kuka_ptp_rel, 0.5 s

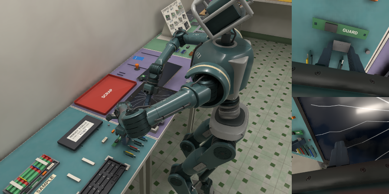R joints 76 28 -104 108 -108 45 -92, 383 27 58, 5 49 -87, -7 -87 -49, 0. L joints 84 60 -116 111 75 -62 51, 383 282 17, 0 0 -100, -8 -100 0, 35. Torso joints 402. Base. Camera -59 1031 937, 33 -73 -60, -92 -40 -1

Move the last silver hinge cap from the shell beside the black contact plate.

R: PTP_REL {A1 0.01, A2 0.09, A3 -0.01, A4 0.17, A5 -0.14, A6 0.00, A7 0.13}
L: PTP_REL {A1 -0.03, A2 0.00, A3 -0.02, A4 0.12, A5 -0.19, A6 -0.01, A7 0.18}
L: GRIP(52.0)
